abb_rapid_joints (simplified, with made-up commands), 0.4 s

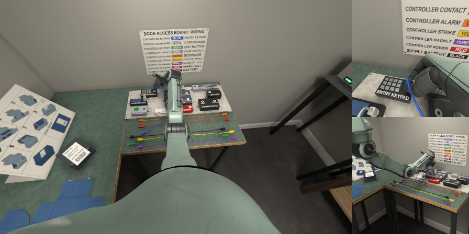R joints -16 46 59 26 -65 11, 800 339 922, -12 53 -84, 97 22 0, 1, tips 19 42 149, 21 69 150, 8 54 76, -14 52 67. Torso joints 596. Base. Head 14 53. Camera 102 18 1568, 58 14 -80, 23 -97 0
MoveAbsJ [-15.5,45.6,59.4,26.4,-65.0,11.4], v10, fine, tool0;
g_MoveTo 0.6;
Set_thumb [19.0,41.8,148.6];
Set_index [21.5,69.2,150.3];
Set_middle [8.2,53.7,75.9];
Set_ring [-13.5,51.8,66.9];
Set_torso [595.8];
Set_base [0.0,0.0,0.0];
Set_head [13.5,53.0];

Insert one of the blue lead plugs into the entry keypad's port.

MoveAbsJ [-15.6,45.6,58.4,26.5,-64.1,11.1], v20, fine, tool0;
g_MoveTo 0.2;
Set_thumb [21.6,63.2,141.1];
Set_index [25.0,48.5,141.8];
Set_middle [8.1,53.6,75.4];
Set_ring [-13.5,51.1,67.5];
Set_base [0.2,0.0,0.0];
Set_head [13.4,53.1];
